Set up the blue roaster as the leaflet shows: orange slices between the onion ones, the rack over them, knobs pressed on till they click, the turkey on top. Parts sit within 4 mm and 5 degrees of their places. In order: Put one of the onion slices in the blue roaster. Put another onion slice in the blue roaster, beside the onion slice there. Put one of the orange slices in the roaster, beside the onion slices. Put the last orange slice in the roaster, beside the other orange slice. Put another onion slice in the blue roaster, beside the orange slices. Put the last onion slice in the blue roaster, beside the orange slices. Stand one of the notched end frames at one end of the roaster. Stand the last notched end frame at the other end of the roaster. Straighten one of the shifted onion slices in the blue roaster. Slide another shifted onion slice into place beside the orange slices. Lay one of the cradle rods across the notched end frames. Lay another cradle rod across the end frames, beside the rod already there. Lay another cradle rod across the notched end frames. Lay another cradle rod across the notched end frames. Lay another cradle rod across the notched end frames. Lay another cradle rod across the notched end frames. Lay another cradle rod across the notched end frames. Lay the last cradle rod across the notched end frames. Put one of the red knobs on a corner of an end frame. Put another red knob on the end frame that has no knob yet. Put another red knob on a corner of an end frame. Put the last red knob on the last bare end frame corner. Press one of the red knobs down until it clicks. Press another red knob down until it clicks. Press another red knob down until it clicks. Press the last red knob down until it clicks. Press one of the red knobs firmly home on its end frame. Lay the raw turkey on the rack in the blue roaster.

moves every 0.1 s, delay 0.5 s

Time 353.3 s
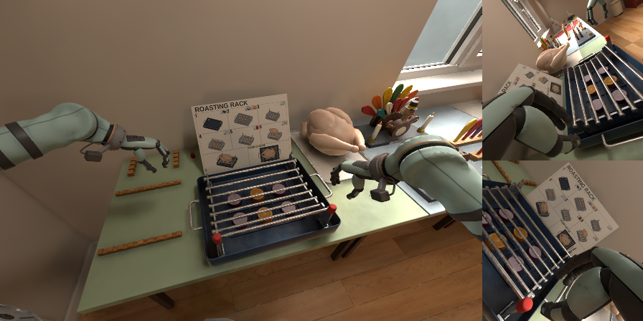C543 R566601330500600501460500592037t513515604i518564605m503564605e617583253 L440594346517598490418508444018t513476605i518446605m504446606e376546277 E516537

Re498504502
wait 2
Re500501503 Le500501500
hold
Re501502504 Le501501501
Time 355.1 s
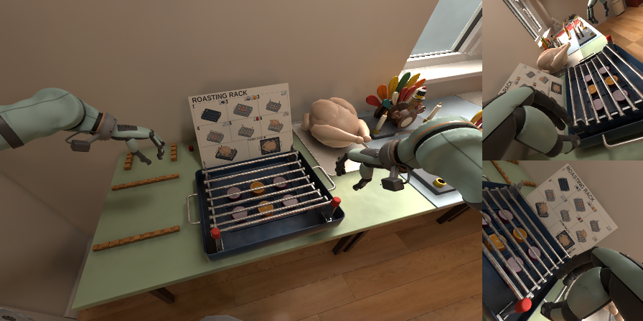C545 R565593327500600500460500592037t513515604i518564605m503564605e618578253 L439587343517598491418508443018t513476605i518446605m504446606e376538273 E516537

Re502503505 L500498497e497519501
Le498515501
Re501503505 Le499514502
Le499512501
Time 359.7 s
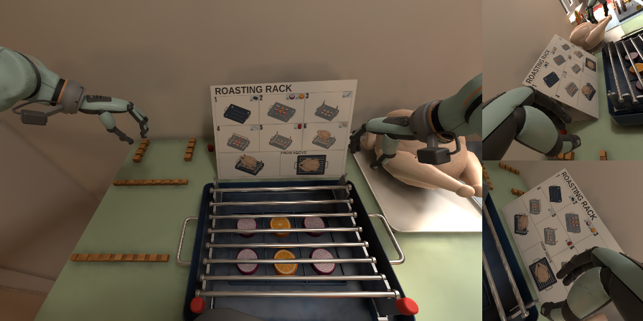C548 R562577318500600500460500592037t513515604i518564605m503564605e620566251 L436570334517598491418508443018t513476605i518446605m504446606e372539264 E516537

R518502536501518504500
R519502536501518504500e486504515
R519502536501518504500t500501500e485504516
R519503535501518504500
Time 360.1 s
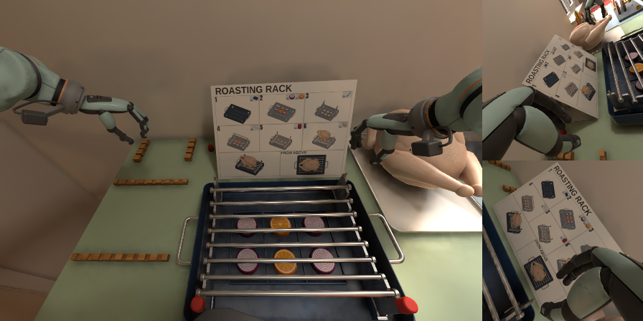C548 R564577322498600500467500594037t513515604i518564605m503564605e619566253 L436570334517598490418508443018t513476605i518446605m504446606e372539264 E516537

R519503535501518504500
R519503536501519503500
R518506536501519503500
R517513534502518503500
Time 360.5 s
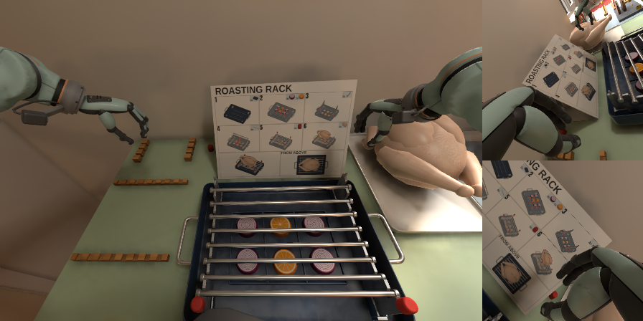C548 R571578336493600500489499599037t513514604i518564605m503564605e614567258 L436570334517598491418508443018t513476605i518446605m504446606e372539264 E516537

R515526529502515503500
R513539522502511502500
R508547512501507501500
R503550504501504500500
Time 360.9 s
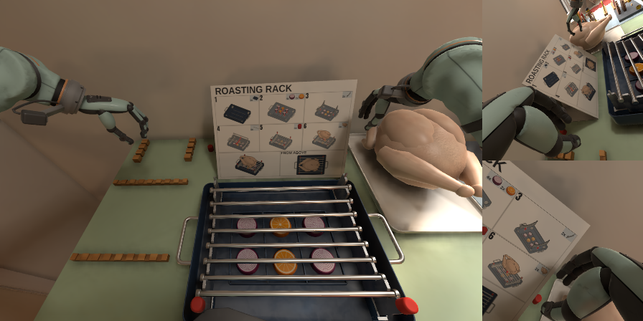C548 R580580354486599503519500598036t513515604i518564605m503564605e607565266 L436570334517598491418508443018t513476605i518446605m504446606e372539264 E516537

R501550500
R501549499
R500539498
R500527498
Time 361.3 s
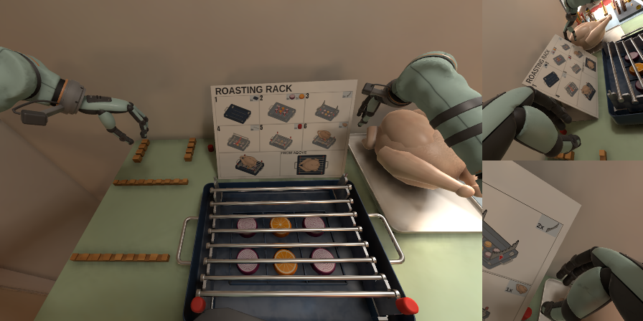C549 R586592368482598507540501592036t513515604i518564605m503564605e599567272 L436570334517598491418508443018t513476605i518446605m504446606e372539264 E516537

R501513498
hold
R500499498
hold
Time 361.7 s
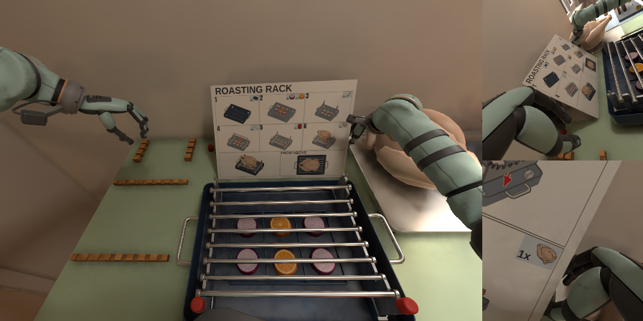C548 R587615370482598508543501590036t513515604i518564605m503564605e595576271 L436570334517598491418508443018t513476605i518446605m504446606e372539264 E516537

hold
hold
R501498499500497499500
R501498499500493498500
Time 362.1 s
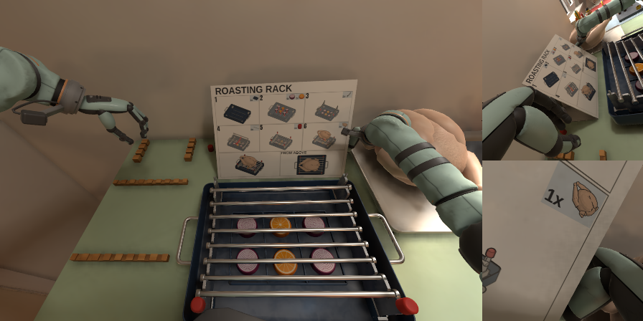C549 R587622369482598508543500590036t513515604i518564605m503564605e594579270 L436570334517598490418508443018t513476605i518446605m504446606e372539264 E516537

R501498499499490496500
R501498499499487495500
R500498498499485495500
R500498498499485495500
R500498499499485495500
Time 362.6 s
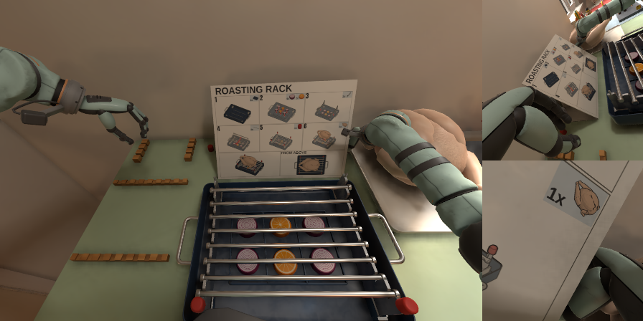C548 R587622369483598508540500592036t513515604i518564605m503564605e594579270 L436570334517598490418508443018t513476605i518446605m504446606e372539264 E516537

R500498498499485495500
R499498498499486495500
R498498498500487495500
R498498498500489497500
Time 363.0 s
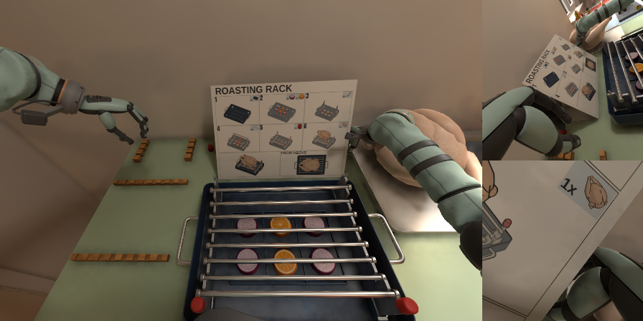C549 R588623369488599504524499597036t513515604i518564605m503564605e594578271 L436570334517598490418508443018t513476605i518446605m504446606e372539264 E516537

R500498498500492498500
R500498498
hold
hold
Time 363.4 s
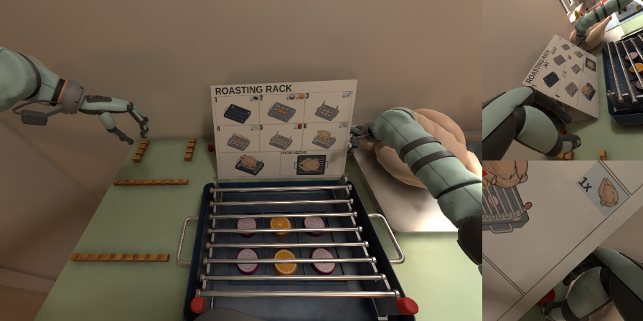C548 R587622369497600500499500600036t513515604i518564605m503564605e593576272 L436570334517598490418508443018t513476605i518446605m504446606e372539264 E516537

hold
hold
R501504498500501500500
R501510498500502500500
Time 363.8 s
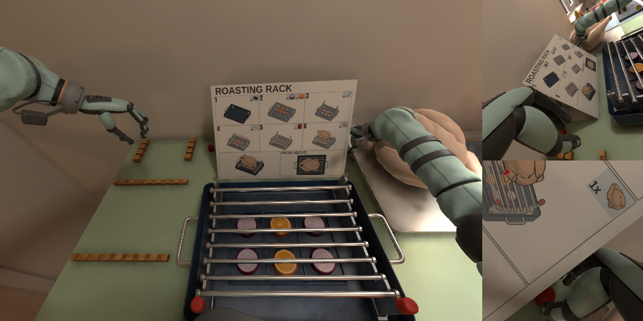C548 R587622369500600500489500599036t513515604i518564605m503564605e592576273 L436570334517598490418508443018t513476605i518446605m504446606e372539264 E516537

R500512498500502500500
R500511498500502500500
R500506498
hold
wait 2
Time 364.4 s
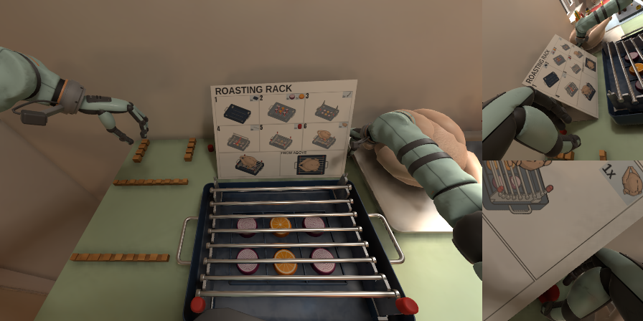C548 R587626369500600500491500600036t513515604i518564605m503564605e592576273 L436570334517598490418508443018t513476605i518446605m504446606e372539264 E516537

hold
Rt501511500i500489500m501488500
hold
Ri500491500m500491500
hold
Rt500504500i500496500m500498500
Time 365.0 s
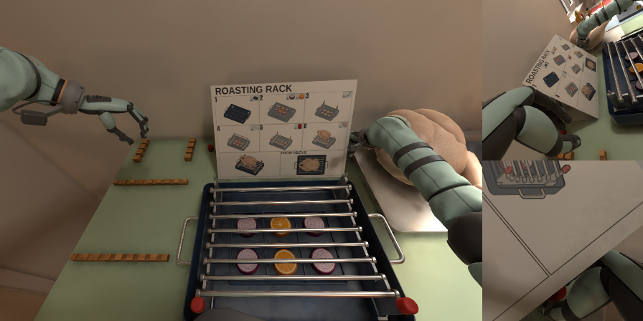C548 R587628369500600500492500600036t513515604i518564605m503564605e590578273 L436570334517598490418508443018t513476605i518446605m504446606e372539264 E516537

Rt500506500i500495500m500497500
Rt500508499i500494500m500496500
Rt499509498i500493499m500495499
Rt499510497i500493498
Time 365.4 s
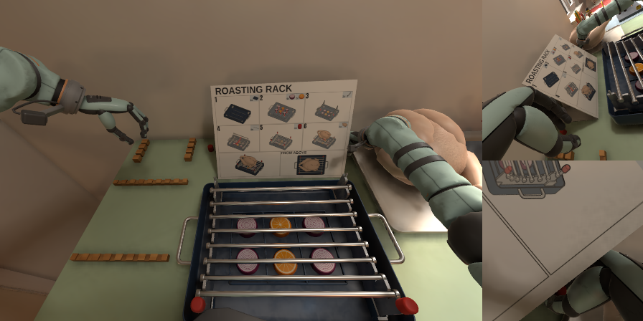C549 R587628369500600500492500600017t514524605i518554605m504554605e590578273 L436570334517598490418508443018t513476605i518446605m504446606e372539264 E516537

Rt500511496i500494497m501495497
hold
hold
hold
hold
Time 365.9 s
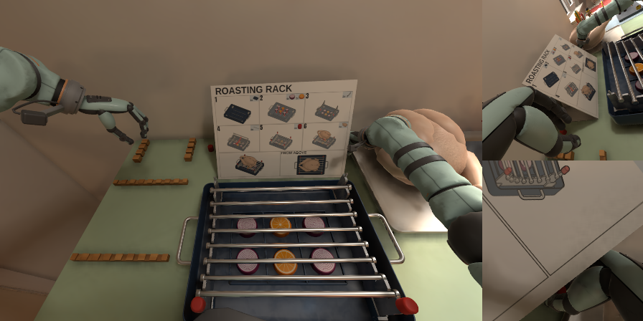C548 R587628369500600500492500600015t514525605i518552606m503552606e590577273 L436570334517598490418508443018t513476605i518446605m504446606e372539264 E516537

hold
hold
hold
R500487497
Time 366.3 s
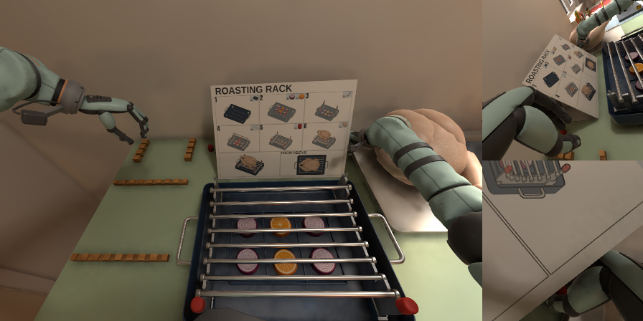C549 R587629369500600500492500600014t513525605i518552605m504552605e590578273 L436570334517598490418508443018t513476605i518446605m504446606e372539264 E516537

R501474495
R505464489
R508457481e528490487
R505455474e531489483
R501456470
R496458468
R492461466
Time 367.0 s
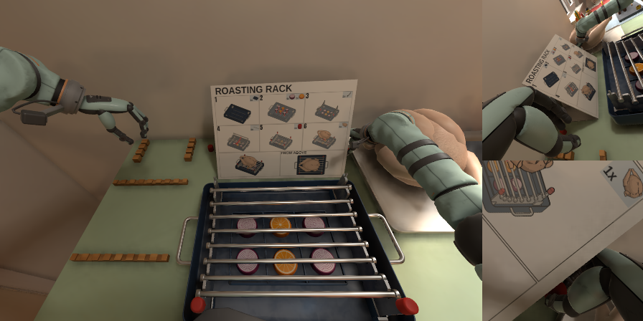C549 R587623368500600500492500600014t513525605i518552605m504552605e593577272 L436570334517598490418508443018t513476605i518446605m504446606e372539264 E516537

R485467463499498501500
R478475462499495501500
R471485462499494501500
R466493463499493501500
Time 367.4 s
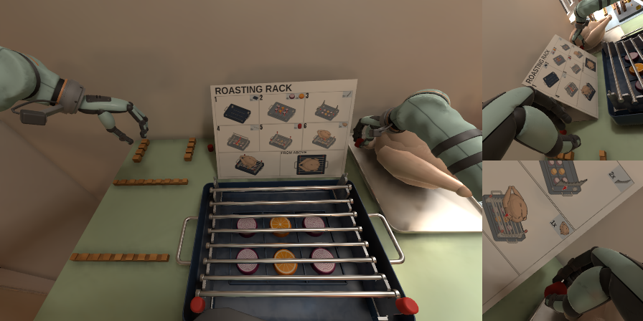C549 R589607360501600500492500600014t513525605i518552605m504552605e606573264 L436570334517598490418508443018t513476605i518446605m504446606e372539264 E516537

R464500464499492501500
R466505467498492501500
R477512478498495500500
R490517490499498500500
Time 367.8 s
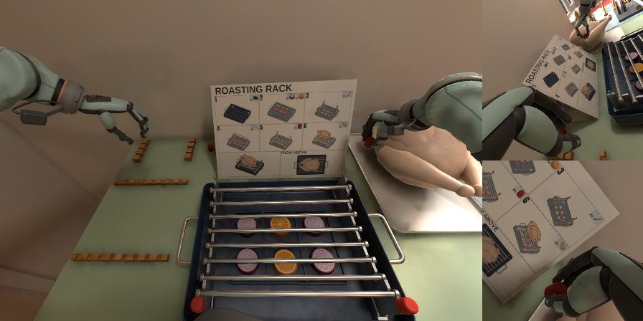C549 R582591343501600501489499599014t513525605i518552605m504552605e616569256 L436570334517598490418508443018t513476605i518446605m504446606e372539264 E516537

R497512496
R500503498500499501500
R500499499
hold
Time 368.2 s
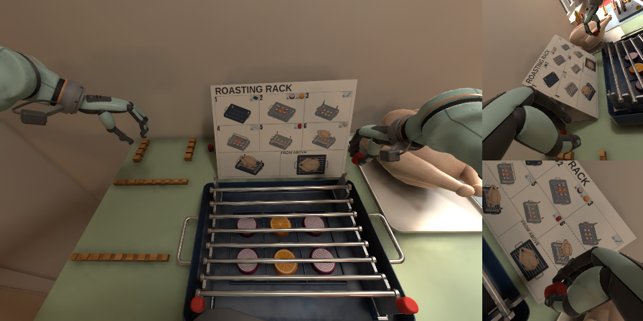C548 R569590330500600501480499598014t513525605i518552605m504552605e619569251 L436570334517598490418508443018t513476605i518446605m504446606e372539264 E516537

hold
hold
hold
R501499500
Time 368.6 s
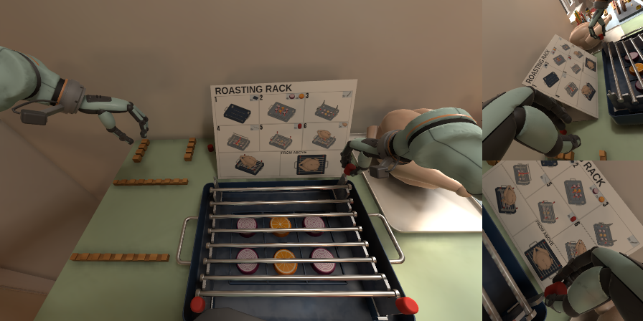C549 R564596326500600500476500597014t513525605i518552605m504552605e618572250 L436570334517598490418508443018t513476605i518446605m504446606e372539264 E516537

hold
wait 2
R500502499499500500500
R501506500
R501507500
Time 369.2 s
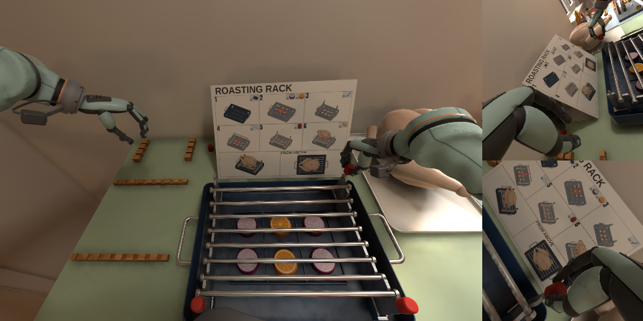C549 R564596326500600500476500597014t513525605i518552605m504552605e618572250 L436570334517598490418508443018t513476605i518446605m504446606e372539264 E516537

R500506499
R500505498
R500505498
hold
